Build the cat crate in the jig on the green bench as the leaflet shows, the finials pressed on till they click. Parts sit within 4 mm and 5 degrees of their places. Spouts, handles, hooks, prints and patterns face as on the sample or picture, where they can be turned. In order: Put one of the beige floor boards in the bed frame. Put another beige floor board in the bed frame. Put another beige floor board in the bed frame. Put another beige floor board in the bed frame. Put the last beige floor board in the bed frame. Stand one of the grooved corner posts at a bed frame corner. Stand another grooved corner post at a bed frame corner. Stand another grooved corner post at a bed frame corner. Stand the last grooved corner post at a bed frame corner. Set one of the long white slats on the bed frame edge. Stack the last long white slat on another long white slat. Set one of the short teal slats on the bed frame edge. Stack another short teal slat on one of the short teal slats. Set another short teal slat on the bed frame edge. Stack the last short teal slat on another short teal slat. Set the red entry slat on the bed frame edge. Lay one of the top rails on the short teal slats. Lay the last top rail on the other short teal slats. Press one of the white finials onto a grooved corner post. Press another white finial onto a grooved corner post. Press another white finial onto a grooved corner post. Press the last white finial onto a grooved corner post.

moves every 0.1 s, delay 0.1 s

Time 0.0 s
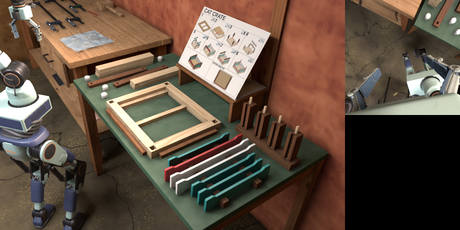C536 R300673664501600501596500471138e258614588

hold
Re495504503
Re487510509
Re483514514
Re488511511
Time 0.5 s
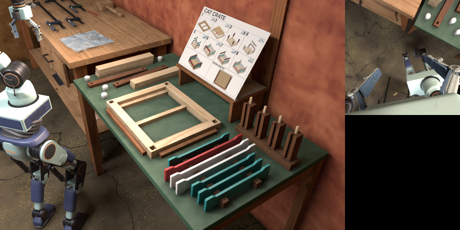C536 R300673664501600501596500471138e255616590

hold
R501500500
hold
hold
hold
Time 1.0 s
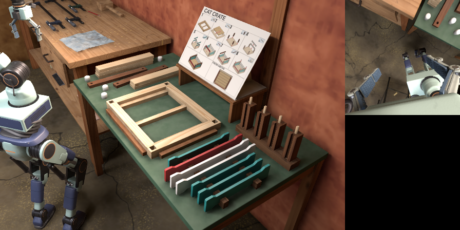C536 R300673664501600501596500471138e252618593

B501498497
B503494488
B506488477
B510483467
B512478458
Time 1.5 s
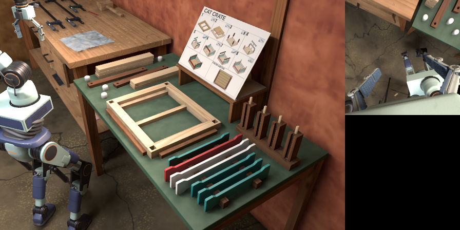C536 R306673665501600501595499468138e256619595

B514473449
B516469441
B517466436
B518464432
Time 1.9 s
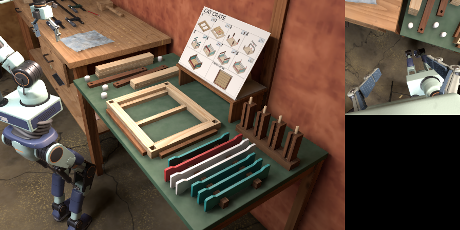C536 R331673667501600501589500454138e271618605

B518463430
B519462428
B518463429
B518464432
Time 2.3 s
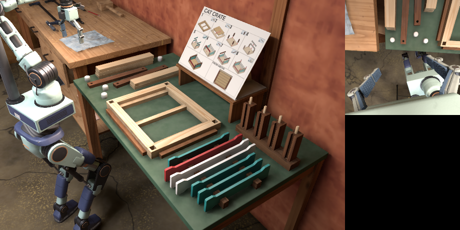C536 R368673662501600500577500437138e296618614

B517467437
B515470442
B513474449
B511478458
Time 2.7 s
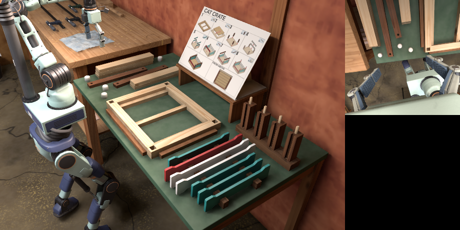C536 R400673651500600500563500423138e320618618

B510483467
B507488477
B503494488
hold
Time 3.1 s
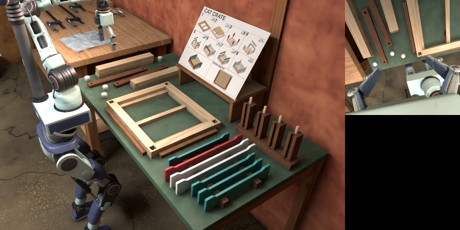C536 R416673643500600500555500416138e333618618

hold
hold
hold
hold
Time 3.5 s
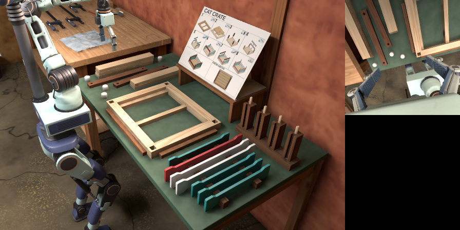C536 R416673642501600500554500416138e333618618

R506500505500500500460
R515500512500500500460
R528501522500500500460e529494512
R539503530500500500460e540495519
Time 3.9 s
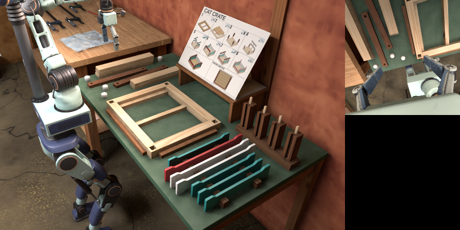C536 R420673646501600500554499416123e336617619

R546513536501500500465e546501526
R549525538e548509531
R549539538e546519534
R550549539501499499500e546527536
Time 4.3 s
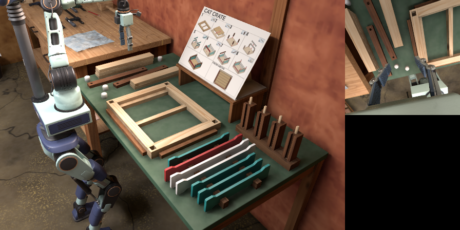C536 R440681661500600499555499416081e356618631

R550553539e546533535
R551554539
R551554539
R549553537502500499500
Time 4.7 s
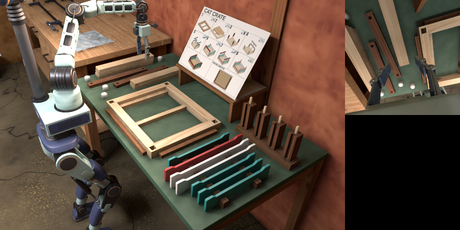C536 R462703679500600498556499417081e378633646

R546551535
R541549531
R529541522
R517531513
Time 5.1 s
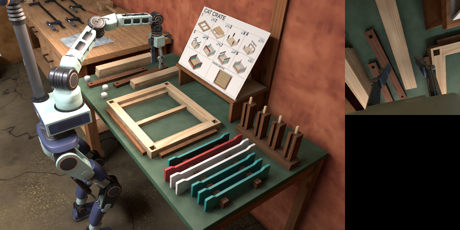C536 R480725693500600498556499417081e401652652

R507519507
R502511502
hold
R500501500
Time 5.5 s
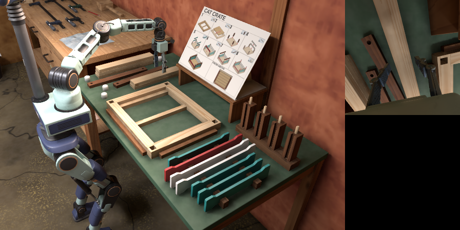C536 R483732695501600499556499417081e407659653

hold
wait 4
R500505500
R500511501
R500513501499500499500
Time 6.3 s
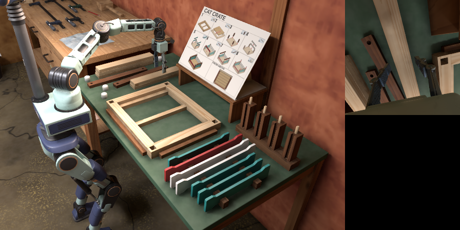C536 R483733695501600500556499417081e406659653

R501512500
R500509500
R500506500
hold
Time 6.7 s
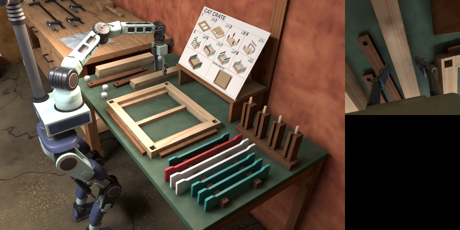C536 R483738696502600499556498417081e406662654

hold
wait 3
R500500500500500500460
R500500500500500500460
R500500500500500500460
